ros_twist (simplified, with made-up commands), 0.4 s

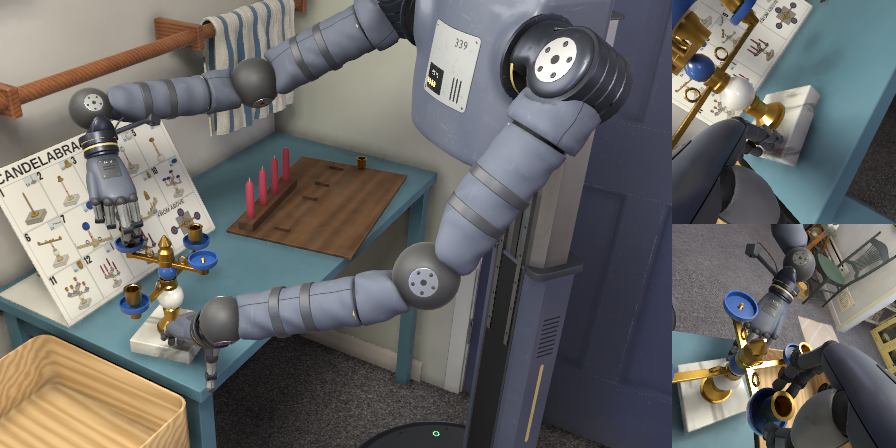R 604 -236 221, 0 0 -100, -7 100 0, 32, tips 15 23 124, 24 70 126, 6 70 125, -10 40 66, -21 39 59. L 533 -66 36, 11 -15 -98, -10 98 -16, 96, tips 15 12 123, 21 -106 124, 4 -107 125, -13 -107 122, -28 -104 102. Base. Camera 735 935 882, -36 -79 -49, -91 40 3

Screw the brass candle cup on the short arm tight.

right_twist: {linear: {x: 0.000, y: 0.000, z: 0.000}, angular: {x: 0.00, y: 0.00, z: 1.09}}
right_gripper: {position: 0.032}
right_thumb: {thumb_x: 0.000, thumb_y: 0.000, thumb_z: 0.000}
right_index: {index_x: 0.000, index_y: 0.000, index_z: 0.000}
right_middle: {middle_x: 0.000, middle_y: 0.000, middle_z: 0.000}
right_ring: {ring_x: 0.000, ring_y: 0.000, ring_z: 0.000}
right_little: {little_x: 0.000, little_y: 0.000, little_z: 0.000}
left_twist: {linear: {x: 0.000, y: 0.000, z: 0.000}, angular: {x: 0.00, y: 0.00, z: 0.00}}
left_gripper: {position: 0.096}
left_thumb: {thumb_x: 0.000, thumb_y: 0.000, thumb_z: 0.000}
left_index: {index_x: 0.000, index_y: 0.000, index_z: 0.000}
left_middle: {middle_x: 0.000, middle_y: 0.000, middle_z: 0.000}
left_ring: {ring_x: 0.000, ring_y: 0.000, ring_z: 0.000}
left_little: {little_x: 0.000, little_y: 0.000, little_z: 0.000}
cmd_vel: {linear: {x: 0.000, y: 0.000}, angular: {z: 0.000}}
